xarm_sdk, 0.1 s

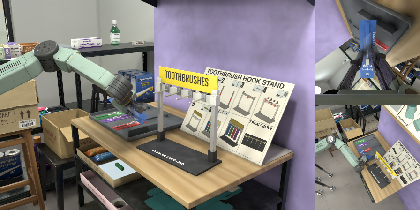R 813 -161 973, 45 72 -53, -71 -6 -70, 22. Base. Camera 304 -1253 1350, 49 82 -29, 86 -51 0
arm.set_servo_cartesian([812.6, -161.5, 973.4, -127.2, 28.9, -52.5])
arm.set_gripper_position(153)
base.move(0.0, 0.0, 0.0)

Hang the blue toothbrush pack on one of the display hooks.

arm.set_servo_cartesian([809.4, -181.0, 978.4, -123.8, 35.0, -57.7])
arm.set_gripper_position(141)
base.move(0.1, 0.0, 0.0)
